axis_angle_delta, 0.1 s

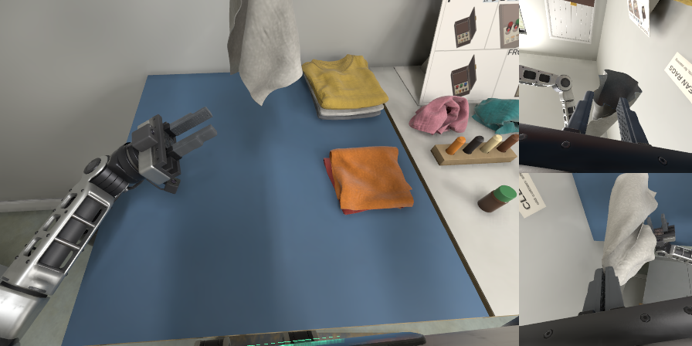R 472 -28 582, 43 34 -84, -89 1 -45, 2. L 433 56 243, 19 -91 38, 98 20 0, 34. Base. Head -5 55. Camera 112 -6 546, 57 -5 -82, -9 -100 0

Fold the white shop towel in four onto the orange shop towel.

right position: 0.3 0.0 1.2; rotation: 0.25 -0.87 -0.41 0.2
left position: -0.1 -1.9 0.3; rotation: -0.93 -0.18 0.32 5.6
base: 0.0 0.0 0.0
